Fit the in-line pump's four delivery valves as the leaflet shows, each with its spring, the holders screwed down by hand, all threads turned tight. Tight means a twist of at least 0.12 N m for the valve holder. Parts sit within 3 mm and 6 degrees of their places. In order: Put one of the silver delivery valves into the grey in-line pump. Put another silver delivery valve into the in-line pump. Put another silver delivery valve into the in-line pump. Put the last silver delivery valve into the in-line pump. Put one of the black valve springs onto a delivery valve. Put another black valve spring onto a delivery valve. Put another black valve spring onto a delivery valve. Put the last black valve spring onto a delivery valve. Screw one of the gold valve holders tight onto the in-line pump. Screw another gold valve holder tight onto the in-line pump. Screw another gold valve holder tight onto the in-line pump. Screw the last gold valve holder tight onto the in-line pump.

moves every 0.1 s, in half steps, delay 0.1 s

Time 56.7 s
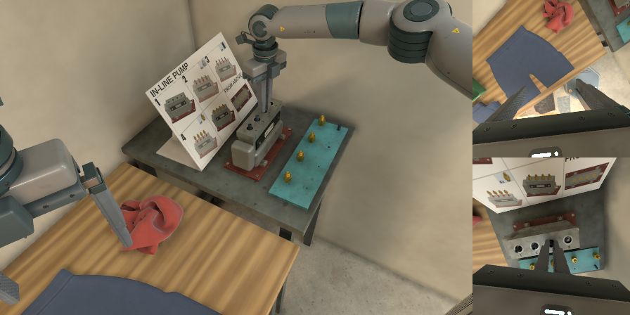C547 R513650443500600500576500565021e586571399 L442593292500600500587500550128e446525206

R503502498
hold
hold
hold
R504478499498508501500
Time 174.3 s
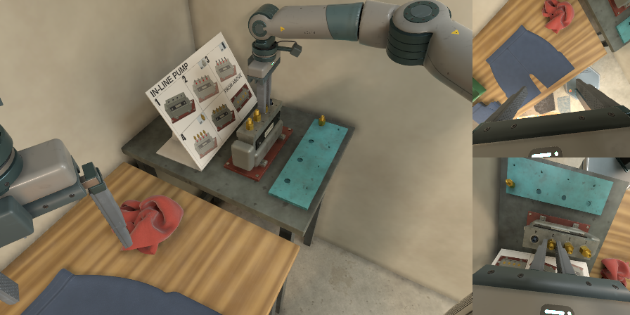C547 R513649443500600500446500416021e586572399 L442593292500600500587500550128e446525206

R505498496500658500500
R505498496500658500500
R505498496500658500500
R505498496500658500500
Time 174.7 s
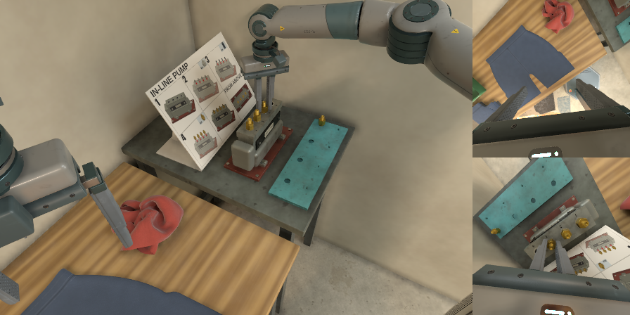C547 R513649443500600500400500497021e586571399 L442593292500600500587500550128e446525206

R505498496500654500500e486490491
R505498496500636500500
R505498496500614500500
R503498498500590500500
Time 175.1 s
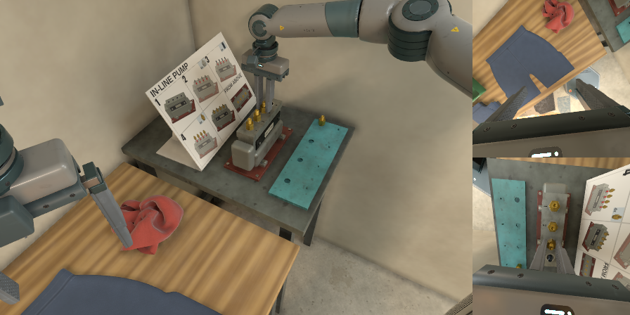C547 R513649443500600500428500570021e585568398 L442593292500600500587500550128e446525206

R503498498500568500500
R503498498500544500500
hold
hold
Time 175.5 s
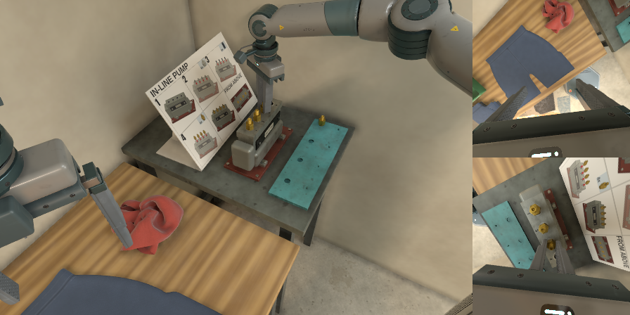C547 R513649443500600500456500590022e584568398 L442593292500600500587500550128e446525206

hold
hold
hold
R503498498501504502511
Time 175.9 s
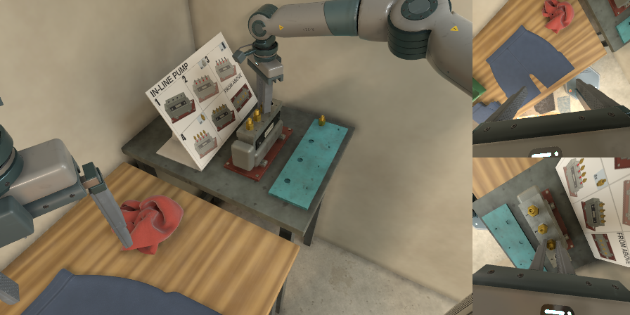C547 R513649443500600500458500591022e584568398 L442593292500600500587500550128e446525206

hold
hold
R504498499500502500500
R504488499500486500500
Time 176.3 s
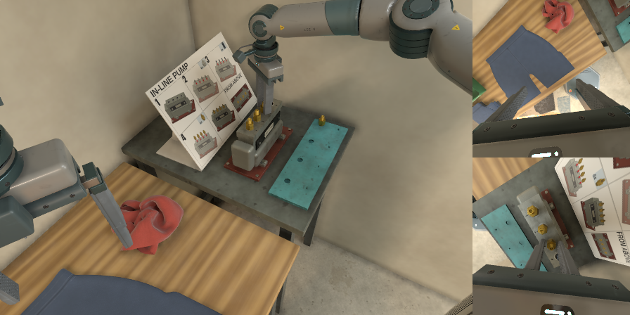C547 R513649443500600500459500591033e585567398 L442593292500600500587500550128e446525206

R503470498500460500500
R503442498500424500500
R506418498500390500500
R518412504500366500500
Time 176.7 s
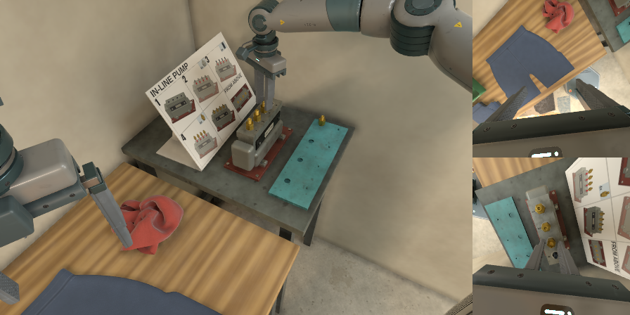C547 R513643443500600500432500573033e585565397 L442593292500600500587500550128e446525206

R542426513500354500500
R568456524500350500500
R587486532500348500500
R598512537500348500500
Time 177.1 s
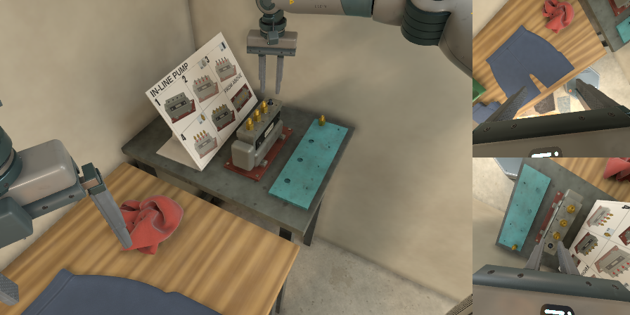C547 R521634446500600500400500501033e594561400 L442593292500600500587500550128e446525206

R600530537500350500500
R596540535500352500500
R594544535500352500500e574530525
R592550533500352500500
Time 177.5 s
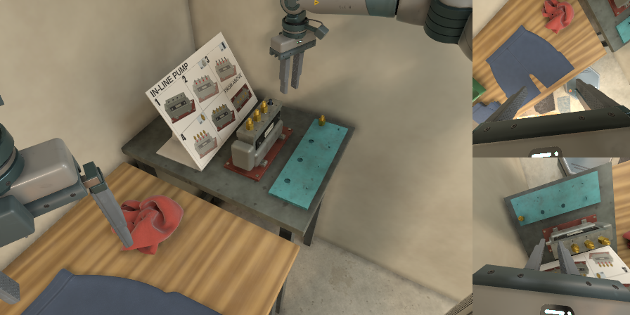C547 R534638451500600500424500435033e605564405 L442593292500600500587500550128e446525206

R591554534500352500500
R590558533500354500500
R587562532500354500500
R584564532500354500500
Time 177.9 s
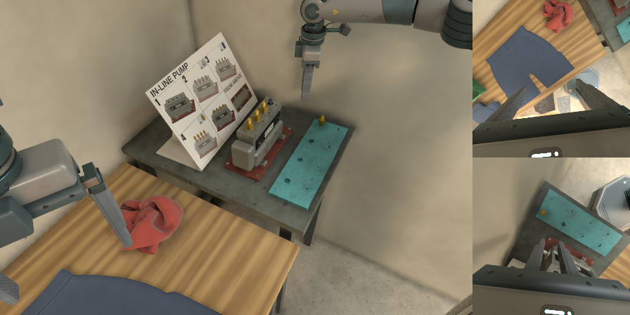C547 R550649458500600500504500400033e620571408 L442593292500600500587500550128e446525206

R579568528500356500500
R573570528500358500500
R568578524502358499500e534548505
R558584521500356500500e524550502
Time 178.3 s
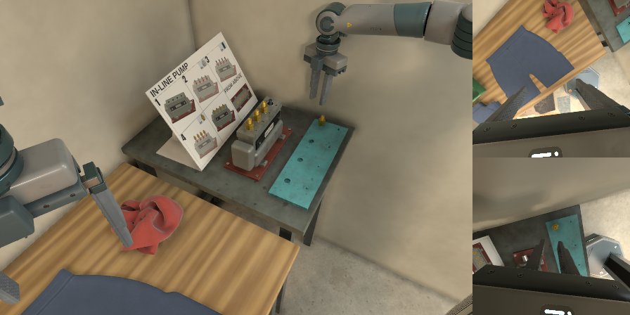C547 R562660462500600500574500433033e628579410 L442593292500600500587500550128e446525206

R544592515500368500500
R528598507500384500500
R512590503500420500500
R504572499502454499500
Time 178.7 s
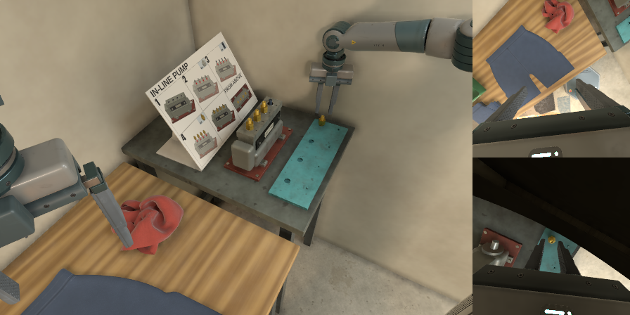C547 R567675464500600499600500491033e630587410 L442593292500600500587500550128e446525206

R503550500
R503532498
R502518499501498502500
hold
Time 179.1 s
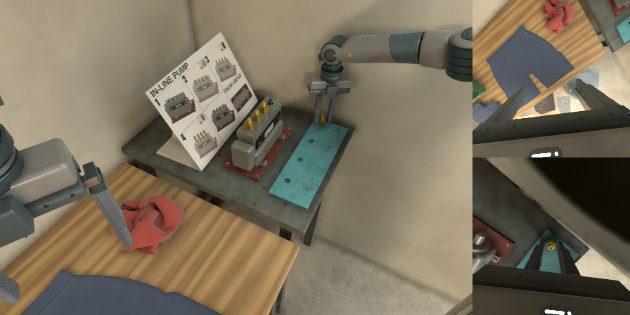C547 R567682464500600500600500500033e629591409 L442593292500600500587500550128e446525206

R502504499
hold
hold
hold
hold
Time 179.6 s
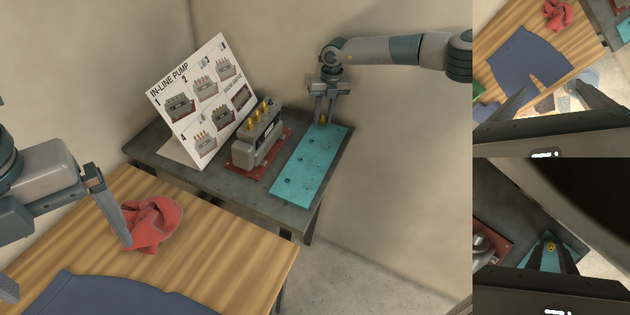C547 R567683464500600500600500500033e629592409 L442593292500600500587500550128e446525206

hold
hold
R500498497
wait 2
R500498497500500500467
hold
R502498499
hold
R502492499
R502474499
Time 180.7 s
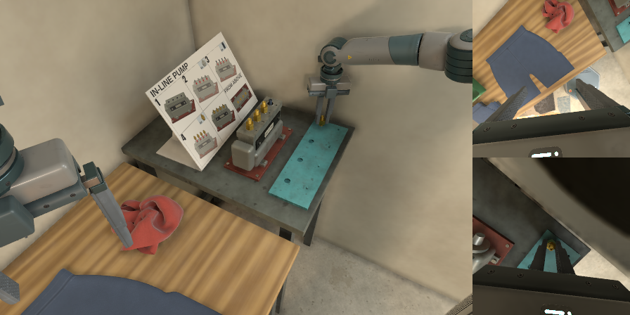C547 R567683464500600500600500500021e628592409 L442593292500600500587500550128e446525206

R498448497
R484416495
R464394489
R442382483
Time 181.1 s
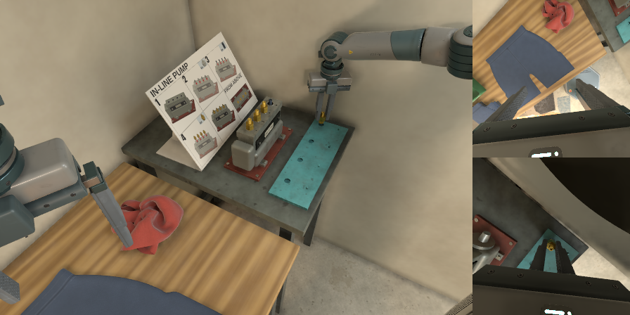C547 R565675464500600500600500500021e629586410 L442593292500600500587500550128e446525206

R423384478
R409390476
R400396473
R394402472
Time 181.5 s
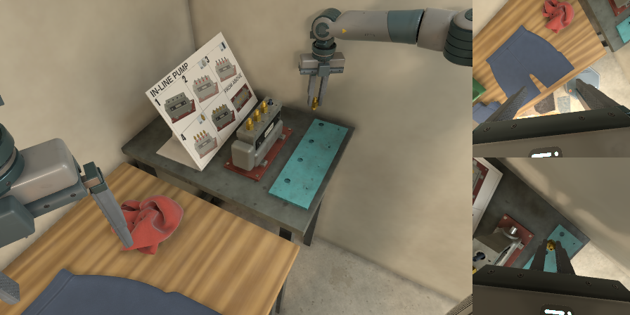C547 R553657461500600500600500500021e619578409 L442593292500600500587500550128e446525206

R390408470
R384416469
R383430468
R389450469
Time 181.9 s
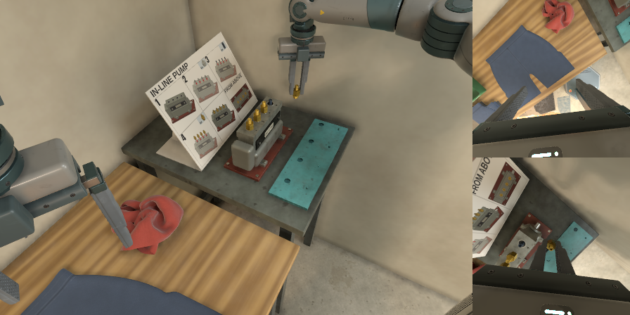C547 R537644458500600500600500500021e606573406 L442593292500600500587500550128e446525206

R408474474
R436500481
R464516489
R485520494
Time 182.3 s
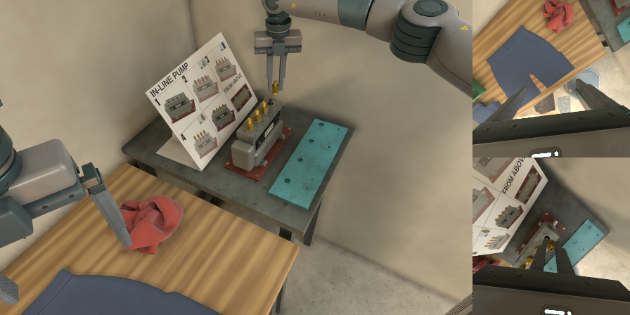C547 R520639453500600500600500500021e586573399 L442593292500600500587500550128e446525206

R496514498
R500508497
hold
R503502498
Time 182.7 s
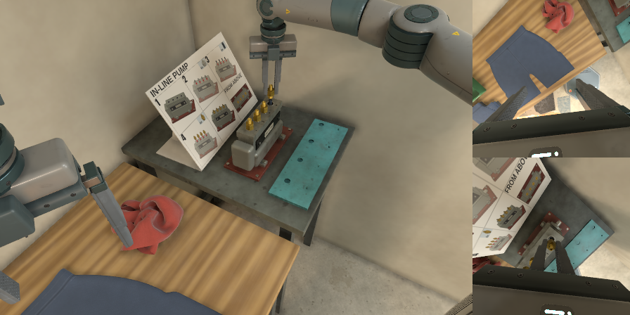C547 R519642453500600500600500500021e585574399 L442593292500600500587500550128e446525206

R503500498500502500500
hold
hold
hold
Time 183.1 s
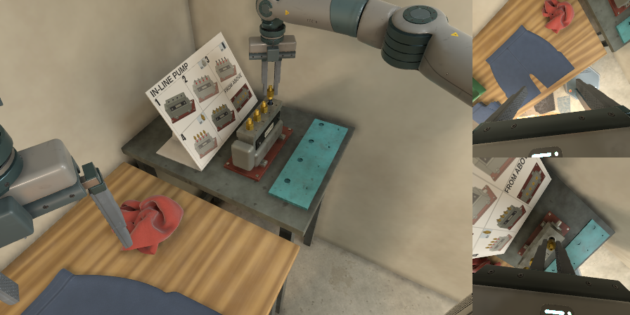C547 R518642453500600500600500499021e585574399 L442593292500600500587500550128e446525206

hold
R505498496
R508498497
R508498497
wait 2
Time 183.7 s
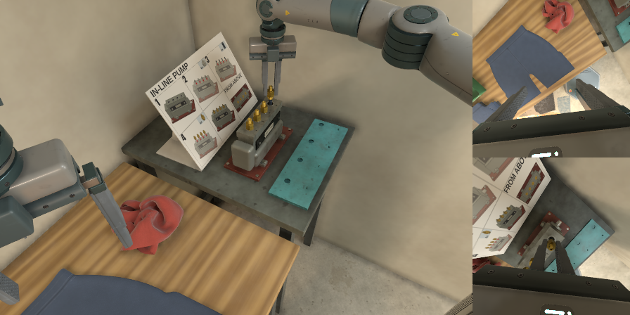C547 R519642453500600500600500499021e585574399 L442593292500600500587500550128e446525206

hold
R503504498
R503512498
R505520496
R505526496
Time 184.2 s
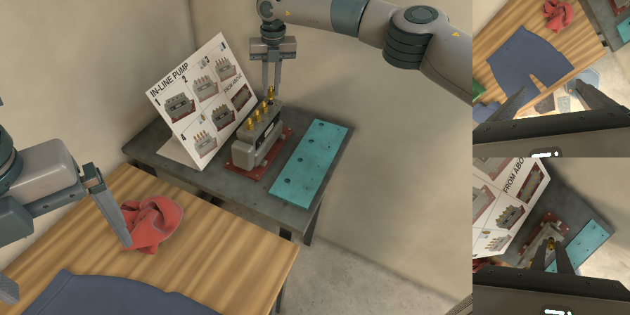C547 R519643453500600500600500499021e585574399 L442593292500600500587500550128e446525206

R505524496
R503520498
R503514498
R503508498
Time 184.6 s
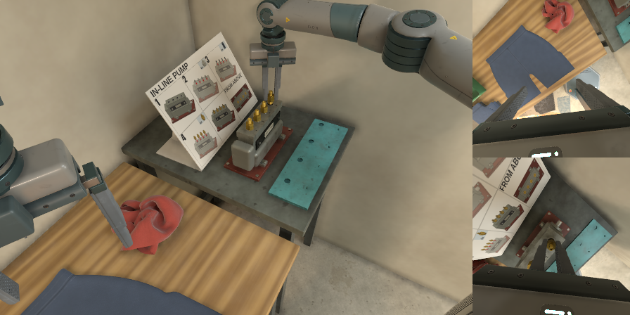C547 R519647453500600500600500499021e586577399 L442593292500600500587500550128e446525206

R503504498
hold
hold
hold
R505500496500546500500
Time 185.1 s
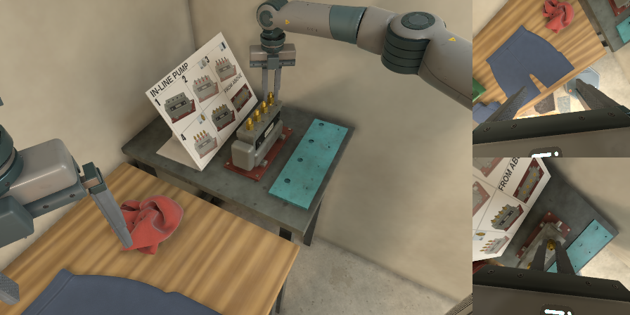C547 R519648453500600500600500499021e585577399 L442593292500600500587500550128e446525206

R505500496500592500500
R505500496500628500500
R505500496500642500500e492494493
R505500496500648500500
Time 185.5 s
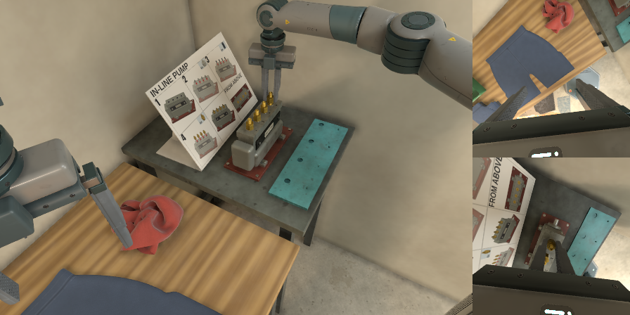C547 R519648453500600500589500454021e586577399 L442593292500600500587500550128e446525206

R503500498500650500500
R503500498500652500500
R503500498500652500500
R503500498500652500500
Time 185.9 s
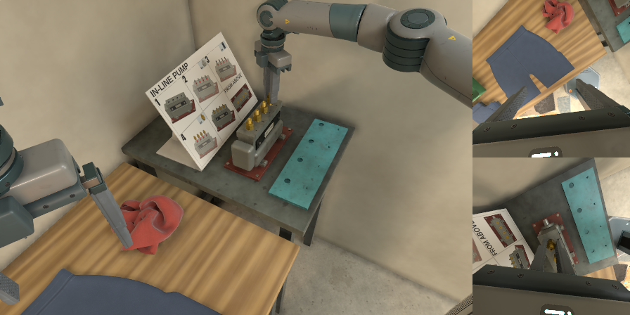C547 R519648453500600500527500404021e585576399 L442593292500600500587500550128e446525206

R503500498500652500500
R503500498500650500500
R503500498500650500500
R503500498500650500500
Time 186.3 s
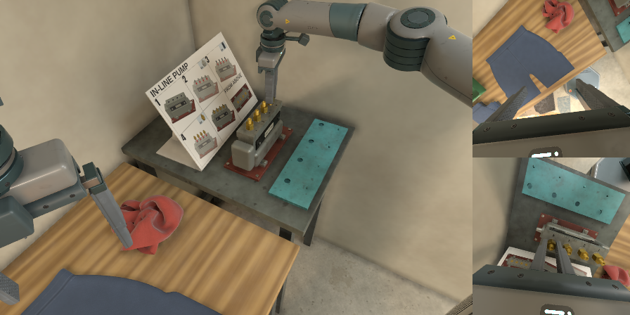C547 R519648453500600500447500415021e585575399 L442593292500600500587500550128e446525206

R504500499500652500500
R504500499500652500500
R504500499500652500500
R504500499500652500500
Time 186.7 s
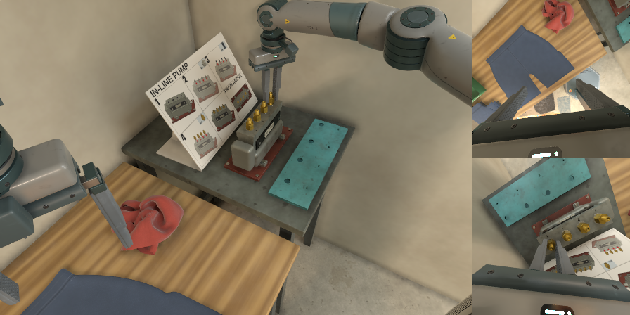C547 R519648453500600500402500482021e585574399 L442593292500600500587500550128e446525206

R504498499500652500500
R504498499500652500500
R504498499500652500500e487496492
R504498499500652500500
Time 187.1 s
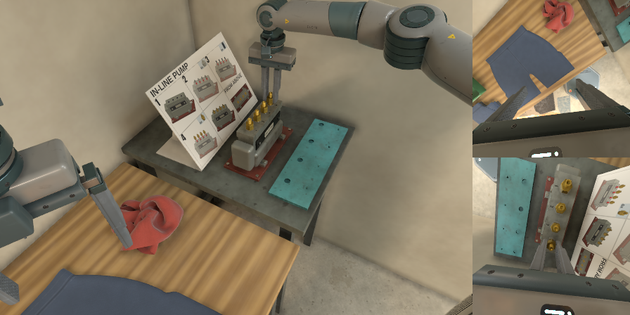C547 R519648453500600500414500552021e585574399 L442593292500600500587500550128e446525206

R504498499500650500500
R506498498500650500500
R506498498500644500500
R506498498500606500500
